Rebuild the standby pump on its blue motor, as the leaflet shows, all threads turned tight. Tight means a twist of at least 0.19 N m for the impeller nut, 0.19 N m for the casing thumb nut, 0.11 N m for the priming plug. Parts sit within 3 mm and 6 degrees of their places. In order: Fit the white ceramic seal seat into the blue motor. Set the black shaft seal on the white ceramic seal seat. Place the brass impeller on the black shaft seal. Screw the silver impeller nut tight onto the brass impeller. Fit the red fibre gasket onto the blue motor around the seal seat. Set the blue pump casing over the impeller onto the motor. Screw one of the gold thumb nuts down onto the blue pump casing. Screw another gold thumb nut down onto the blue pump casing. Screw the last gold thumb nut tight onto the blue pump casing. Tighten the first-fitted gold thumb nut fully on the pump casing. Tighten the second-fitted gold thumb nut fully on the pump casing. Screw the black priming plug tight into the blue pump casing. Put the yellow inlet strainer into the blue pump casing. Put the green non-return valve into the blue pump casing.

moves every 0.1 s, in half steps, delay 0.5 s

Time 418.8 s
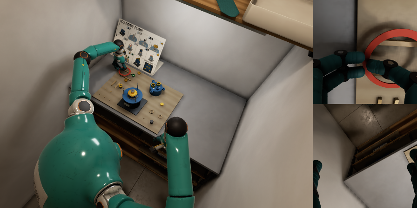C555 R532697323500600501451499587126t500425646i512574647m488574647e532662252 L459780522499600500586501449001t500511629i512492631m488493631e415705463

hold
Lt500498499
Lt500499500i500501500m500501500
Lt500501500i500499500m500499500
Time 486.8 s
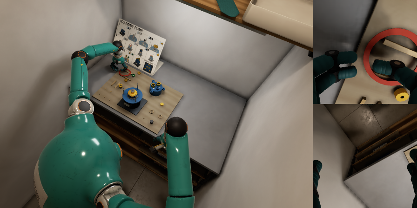C555 R532697323500600501451499587126t500425646i512574647m488574647e532662252 L458782519500600500598500481020t500519629i512482630m488482630e412704463

hold
hold
Lt500497500i500505500m500505500
Lt500497500i500505500m500505500
Lt500497500
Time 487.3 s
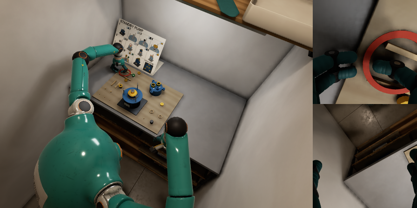C555 R532697323500600501451499587126t500425646i512574647m488574647e532662252 L458784519500600500598500481020t500519629i512482630m488482630e413705463

Lt500496500i500505500m500505500
Lt500496500i500505500m500505500
Lt500501500i500505500m500500501
Lt500500499i500501499m500501499
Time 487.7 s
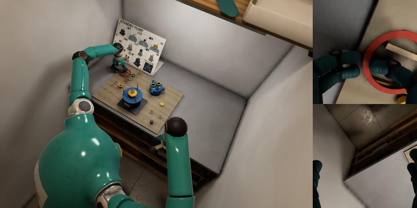C555 R532697323500600501451499587126t500425646i512574647m488574647e532662253 L458784519500600500598500481009t500514629i512488630m488488630e413705463

Lt500498497i500502497m500502498
hold
L500496500t500496498i500503498
L500488500m500502499
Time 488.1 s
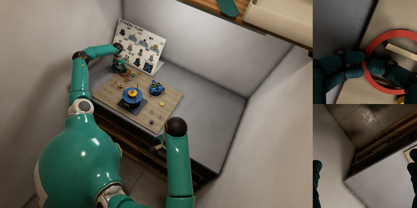C555 R532697323500600501451499587126t500425646i512574647m488574647e532662253 L458784519500600500598500481002t500511630i512492632m488492631e413705463

L500478500
L500468500t500497499
L500470500
L500484500
